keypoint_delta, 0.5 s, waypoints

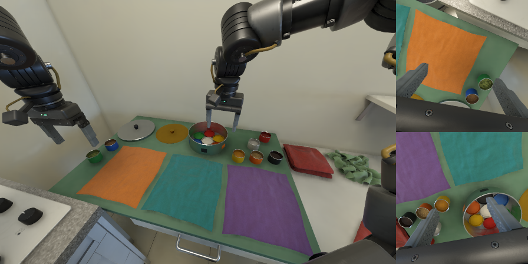R 84 272 395, 0 100 0, -96 0 29, 80. L -381 272 312, 1 100 0, -100 1 9, 110. Base. Head -14 37. Camera 1333, 0 61 80, 100 0 0

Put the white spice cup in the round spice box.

R634547525475501466524500536 L500500500 B500500500
